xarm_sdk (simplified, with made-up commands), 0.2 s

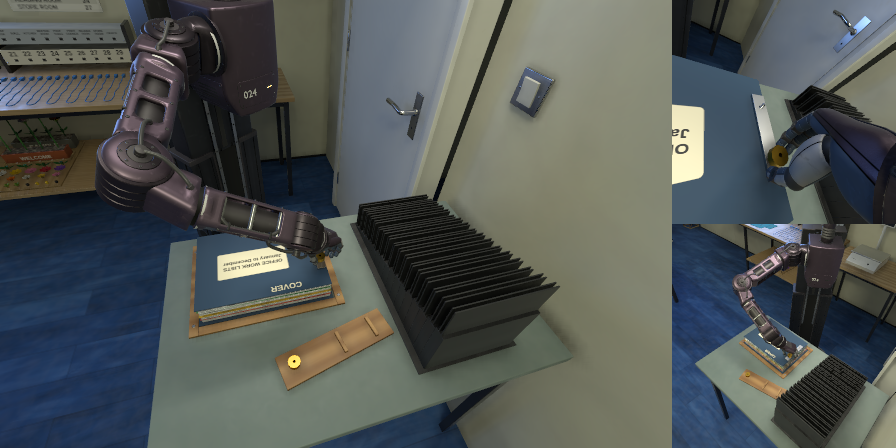R 417 -133 84, 0 0 -100, -13 99 0, 25, tips 13 22 104, 18 59 106, 3 60 106, -11 58 103, -23 59 91. Base. Camera 703 -519 660, -39 61 -70, 81 59 6
arm.set_servo_cartesian([417.5, -133.0, 84.5, 180.0, -0.2, -172.7])
arm.set_gripper_position(261)
arm.move_thumb(12.9, 22.3, 104.5)
arm.move_index(17.9, 59.4, 106.0)
arm.move_middle(3.5, 59.8, 106.3)
arm.move_ring(-10.6, 58.0, 102.5)
arm.move_little(-22.8, 59.2, 91.4)
base.move(0.0, 0.0, 0.0)

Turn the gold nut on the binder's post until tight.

arm.set_servo_cartesian([430.4, -123.7, 83.2, 180.1, 0.0, -173.0])
arm.set_gripper_position(220)
arm.move_thumb(12.5, 22.0, 104.2)
arm.move_index(17.3, 56.8, 105.4)
arm.move_middle(3.4, 56.2, 105.4)
arm.move_ring(-10.5, 56.9, 102.3)
arm.move_little(-22.8, 59.0, 91.4)
base.move(0.2, -0.1, 0.0)
